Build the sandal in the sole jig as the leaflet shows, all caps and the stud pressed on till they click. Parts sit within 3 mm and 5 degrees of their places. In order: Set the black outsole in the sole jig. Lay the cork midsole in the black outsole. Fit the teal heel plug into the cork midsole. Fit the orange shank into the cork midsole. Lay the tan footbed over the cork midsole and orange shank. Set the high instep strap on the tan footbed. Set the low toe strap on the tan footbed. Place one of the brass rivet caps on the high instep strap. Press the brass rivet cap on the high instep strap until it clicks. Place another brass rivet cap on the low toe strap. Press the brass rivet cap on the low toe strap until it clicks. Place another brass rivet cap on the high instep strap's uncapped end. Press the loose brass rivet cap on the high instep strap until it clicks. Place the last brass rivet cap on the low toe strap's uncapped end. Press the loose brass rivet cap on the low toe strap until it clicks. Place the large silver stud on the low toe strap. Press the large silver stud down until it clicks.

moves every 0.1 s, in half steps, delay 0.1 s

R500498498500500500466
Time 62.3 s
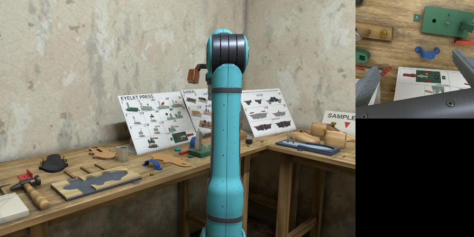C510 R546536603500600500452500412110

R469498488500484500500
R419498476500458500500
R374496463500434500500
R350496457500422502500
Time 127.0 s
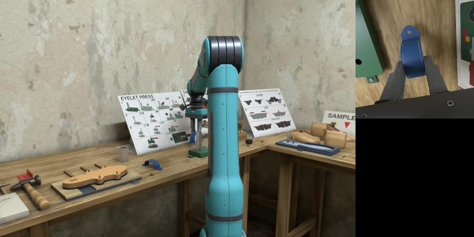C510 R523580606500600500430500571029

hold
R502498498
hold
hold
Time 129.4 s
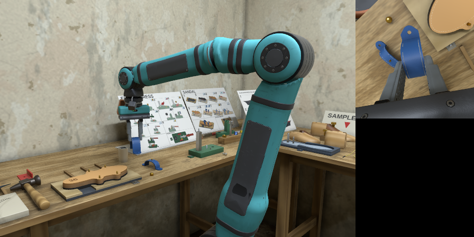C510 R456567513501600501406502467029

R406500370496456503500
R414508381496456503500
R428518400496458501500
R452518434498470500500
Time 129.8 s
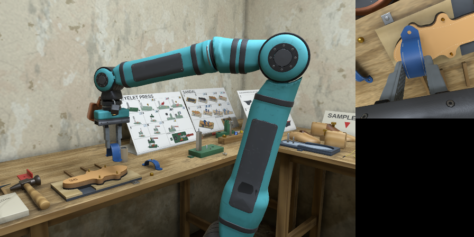C510 R441568491500600501418501443029

R474512464
hold
hold
hold
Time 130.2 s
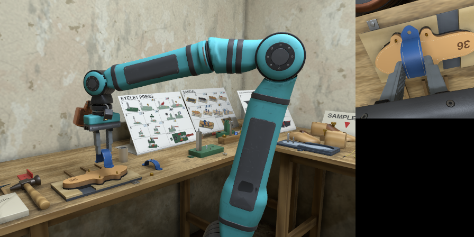C510 R436570485500600500424500435029

hold
hold
hold
R502498502
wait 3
R481504496500498500500
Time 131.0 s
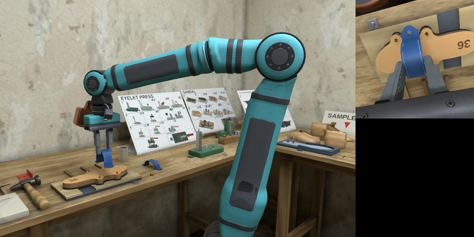C510 R436570485500600500424500435029

R460512492
R449520490
R458524492
R476522495500500502500
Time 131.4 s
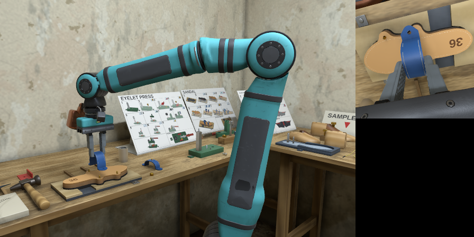C510 R429573484501600500425501434029

R491518498
R500514498
R502512500500500502500
R502516500
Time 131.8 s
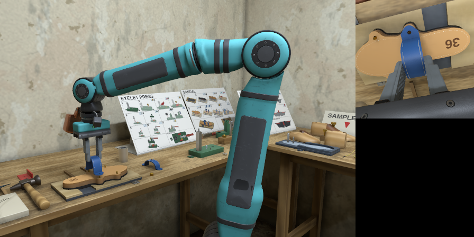C510 R427576484500600500425500434029

R502518500
hold
hold
R502500500
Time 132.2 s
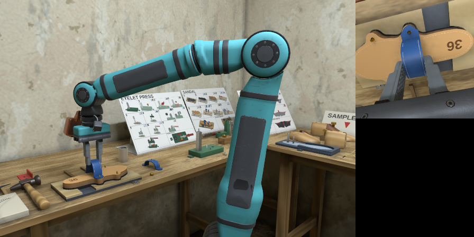C510 R427579484500600500425500434029

hold
hold
R502498500500500500513
hold
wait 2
